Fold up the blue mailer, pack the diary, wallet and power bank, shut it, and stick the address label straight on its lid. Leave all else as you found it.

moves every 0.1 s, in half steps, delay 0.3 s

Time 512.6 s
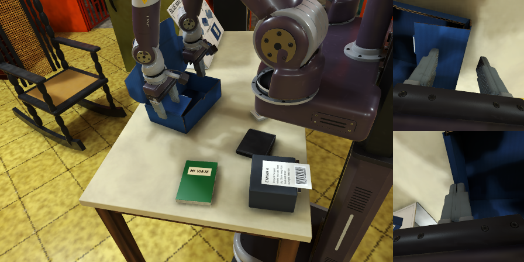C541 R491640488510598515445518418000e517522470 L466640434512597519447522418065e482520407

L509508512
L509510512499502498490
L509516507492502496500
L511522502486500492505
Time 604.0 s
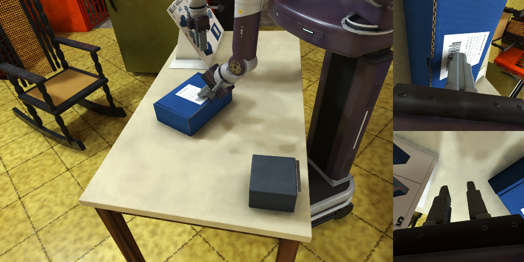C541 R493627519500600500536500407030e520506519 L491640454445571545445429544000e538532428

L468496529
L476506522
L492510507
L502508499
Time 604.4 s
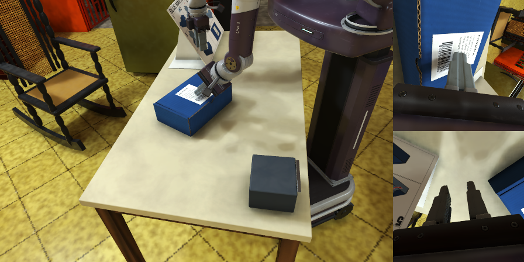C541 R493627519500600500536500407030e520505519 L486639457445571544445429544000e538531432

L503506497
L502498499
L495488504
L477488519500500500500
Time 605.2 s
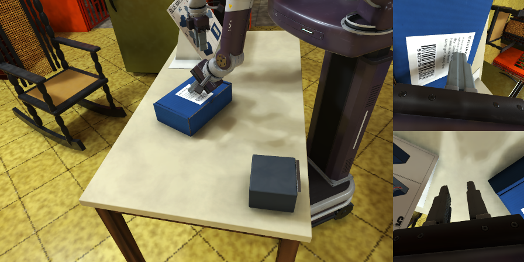C541 R493627519500600500536500407030e520505519 L480639462445571544445429544000e536533435

hold
L500498500
L495488504
L477488519
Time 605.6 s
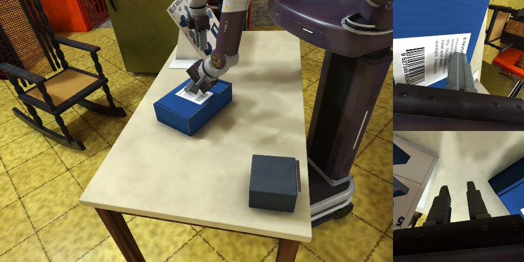C541 R493627519500600500536500407030e520505519 L479640463444570545446429544000e536534436

L464496530
L476506522
L494510507
L502510499
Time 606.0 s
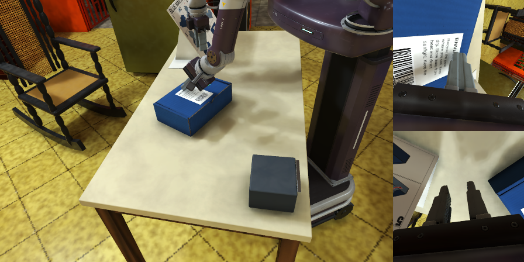C541 R493627519500600500536500407030e520505519 L474639467445571544445429544000e535535439

hold
L502498499
L502482499499500498524
L510448492
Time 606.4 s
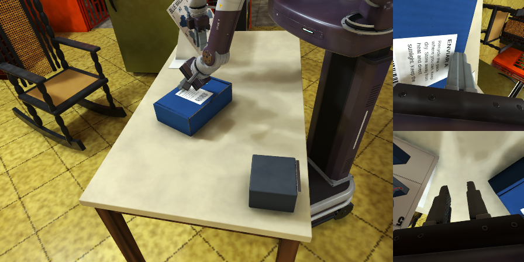C541 R493627519500600500536500407030e520505519 L473640468444570545446429544000e534536439

L522418483500500500540
L535408474500500500524
L542414469500500500514
L537434473
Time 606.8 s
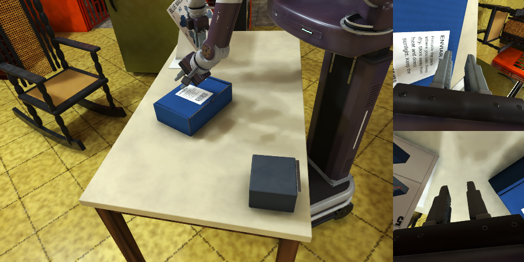C541 R493627519500600500536500407030e520505519 L474630466445571544445429544047e537527438

L528454479
L517476487
hold
hold
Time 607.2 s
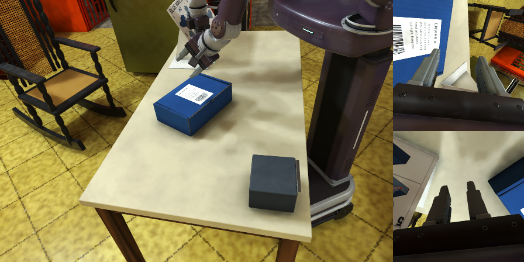C541 R493627519500600500536500407030e520505519 L482616461444570544445429544061e545513435

hold
hold
hold
L504496499
hold
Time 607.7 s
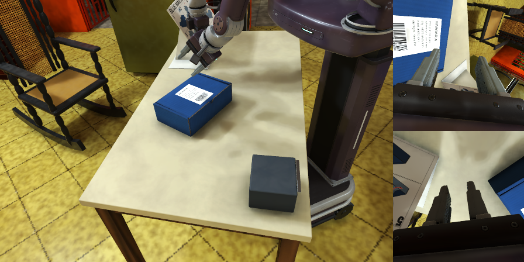C541 R493627519500600500536500407030e520505519 L482615460445571544445429544061e546512434

L504496499
hold
hold
hold
hold
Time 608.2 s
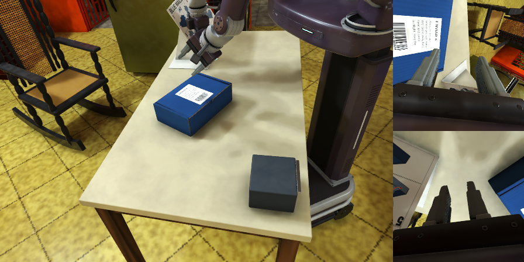C541 R493627519500600500536500407030e520505519 L482615460445571544445429544061e546512434

hold
hold
hold
hold
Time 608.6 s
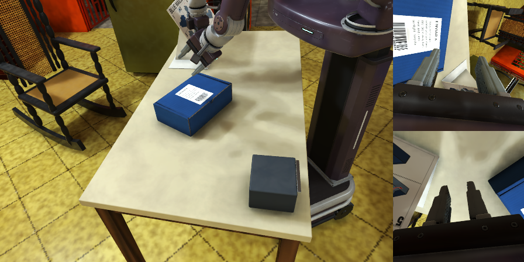C541 R493627519500600500536500407030e520505519 L482615460445571544445429544061e546512434

hold
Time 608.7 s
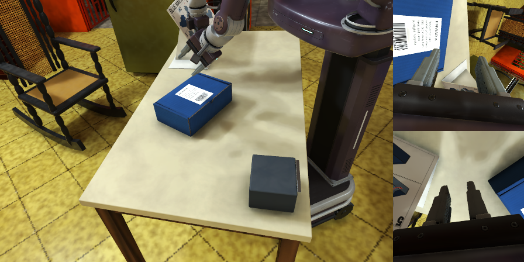C541 R493627519500600500536500407030e520505519 L482615460445571544445429544061e546512434

hold
hold
hold
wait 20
L502498499
done
